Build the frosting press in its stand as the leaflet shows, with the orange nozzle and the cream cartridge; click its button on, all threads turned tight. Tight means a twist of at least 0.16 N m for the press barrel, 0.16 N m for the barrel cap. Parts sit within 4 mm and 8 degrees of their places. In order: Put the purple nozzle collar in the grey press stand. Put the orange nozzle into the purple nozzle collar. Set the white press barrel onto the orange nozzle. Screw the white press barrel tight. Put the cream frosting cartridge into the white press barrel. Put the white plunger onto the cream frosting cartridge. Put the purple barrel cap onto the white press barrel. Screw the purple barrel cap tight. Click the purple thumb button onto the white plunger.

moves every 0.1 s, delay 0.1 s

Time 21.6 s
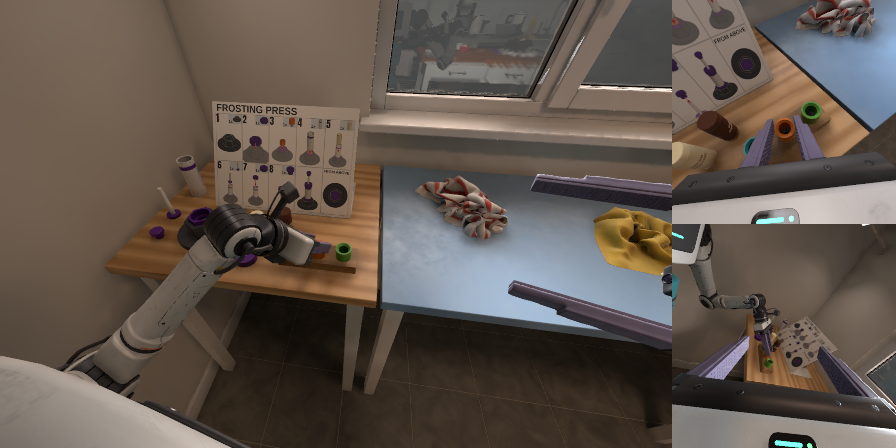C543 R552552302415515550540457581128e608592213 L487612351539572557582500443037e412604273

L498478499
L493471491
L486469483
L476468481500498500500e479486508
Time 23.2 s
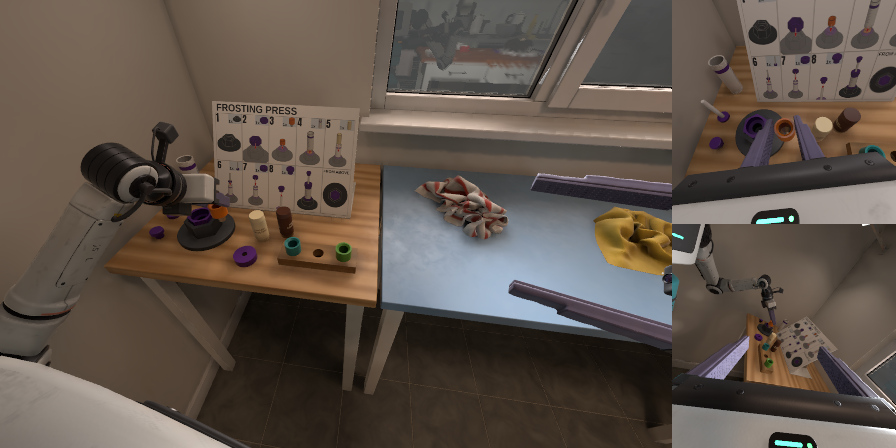C543 R552552302415515550540457581128e608592213 L420594370493572569600500510037e388587273

L459502520501485500500e492489505
L471505514500490500500e490486502
L483509508500494500500e493492499
L492511503
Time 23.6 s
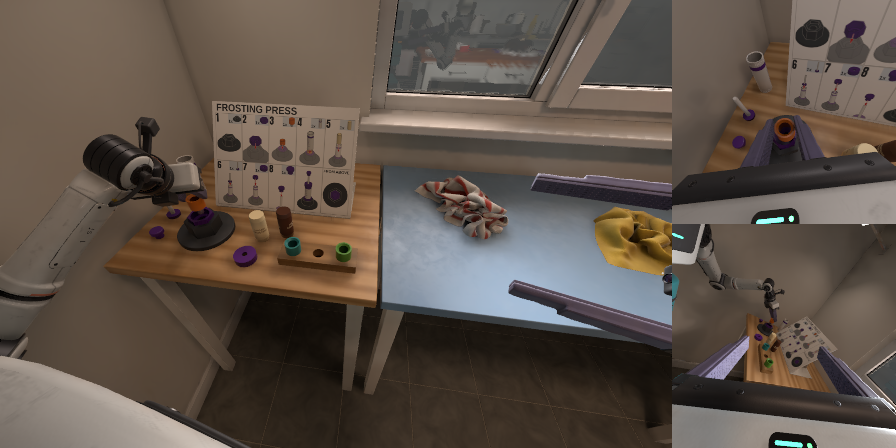C543 R552552302415515550540457581128e608592213 L406596376482572567597500526037e384583274

L498512501
L500507500
hold
hold
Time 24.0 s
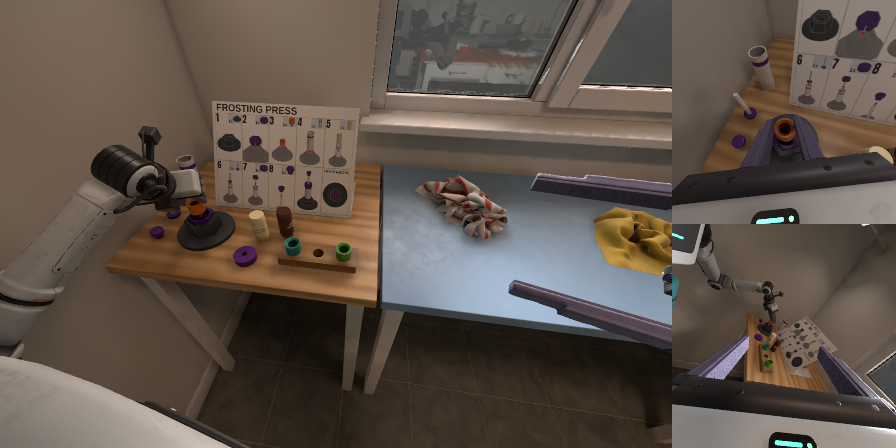C543 R552552302415515550540457581128e608592213 L406599376482572567596500527037e384583273

hold
L501501500
L502503500500500501500
L502505499
L501505499
L500505500
